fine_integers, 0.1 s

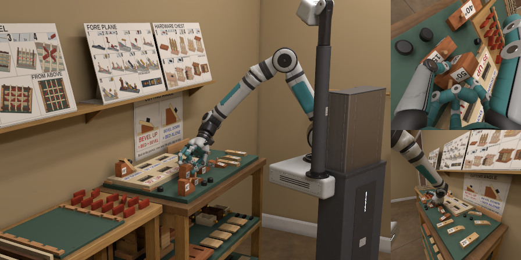R 380 468 881, -18 70 -69, 95 30 5, 33, tips 0 -28 148, 110 -35 131, 16 17 146, -14 18 146, 21 6 92. Base. Camera -1107 1687 1473, 74 -63 -22, -65 -76 0
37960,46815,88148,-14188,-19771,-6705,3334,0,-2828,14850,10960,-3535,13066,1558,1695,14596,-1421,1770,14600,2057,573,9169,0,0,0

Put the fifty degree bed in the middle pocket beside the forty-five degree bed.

37922,46761,88726,-14180,-19769,-6685,1556,0,-2628,15050,11143,-3591,12892,1242,718,14167,-1502,746,14361,2092,593,9414,-4,-11,3
